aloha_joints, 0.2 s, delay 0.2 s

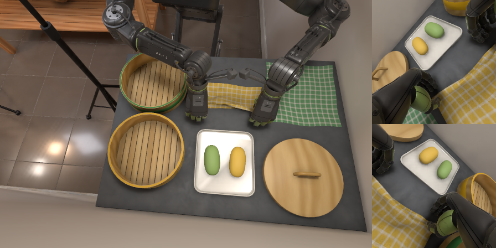R joints 85 -10 -88 62 69 -81 63, 493 155 35, -32 -5 -95, 93 18 -33, 23, tips 15 28 124, 21 65 125, 4 66 125, -12 66 122, -28 68 109. L joints 63 66 -61 101 72 -80 30, 467 352 29, -33 0 -94, -94 3 33, 23, tips 15 -28 124, 21 -65 125, 4 -65 125, -12 -66 122, -27 -68 110. Torso joints 383. Base. Camera 803 195 742, -31 -11 -94, -22 98 -4
[1.098, 1.158, -1.063, 1.767, 1.254, -1.402, 0.524, 0.24, 0.015, -0.028, 0.124, 0.021, -0.065, 0.125, 0.004, -0.065, 0.125, -0.012, -0.066, 0.122, -0.027, -0.068, 0.110, 1.486, -0.176, -1.532, 1.080, 1.197, -1.417, 1.093, 0.24, 0.015, 0.028, 0.124, 0.021, 0.065, 0.125, 0.004, 0.066, 0.125, -0.012, 0.066, 0.122, -0.028, 0.068, 0.109, 0.383, 0.000, 0.000, 0.000]

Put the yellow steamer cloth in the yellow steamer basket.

[1.118, 1.252, -1.006, 1.892, 1.340, -1.298, 0.371, 0.75, 0.015, 0.002, 0.124, 0.021, -0.096, 0.125, 0.004, -0.090, 0.126, -0.012, -0.090, 0.123, -0.029, -0.095, 0.107, 1.645, -0.009, -1.515, 1.364, 1.125, -1.437, 1.231, 0.68, 0.015, 0.005, 0.124, 0.021, 0.089, 0.125, 0.004, 0.089, 0.125, -0.012, 0.089, 0.122, -0.028, 0.088, 0.109, 0.383, 0.000, 0.000, -0.001]
